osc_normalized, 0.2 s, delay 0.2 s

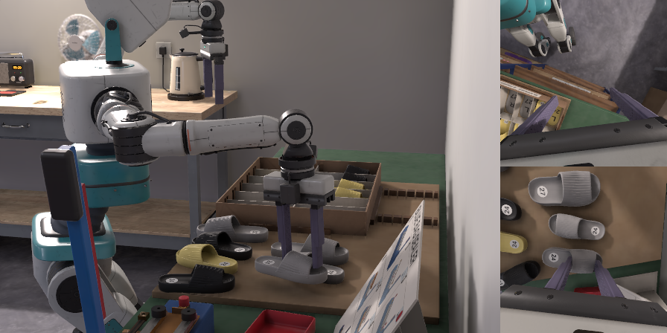R 338 -668 84, 4 -5 -100, 68 -73 6, 54. L 393 272 250, 0 0 -100, 0 100 0, 128. Base. Camera -129 -1939 626, 27 93 -26, 96 -28 -1

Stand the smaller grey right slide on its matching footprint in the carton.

[0.132, 0.201, 0.095, -0.002, -0.001, 0.053, 0.25, 0.000, 0.000, 0.000, 0.000, 0.000, 0.000, -1.00, 0.000, 0.000, 0.000]
